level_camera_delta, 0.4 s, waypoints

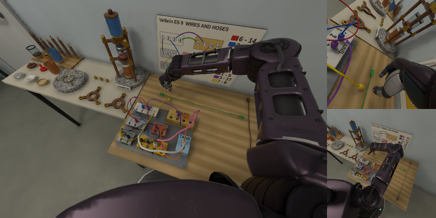R 20 482 441, 22 98 1, -71 15 69, 15, tips 13 20 104, 13 58 105, 6 37 62, -8 34 56, -18 33 50. Base. Head -5 57. Camera 577, 0 84 54, 100 0 0

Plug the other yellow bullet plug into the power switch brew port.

R499523501484451486501t500500500i500500500m500500499r500500500l500500499 B500500500 E499500
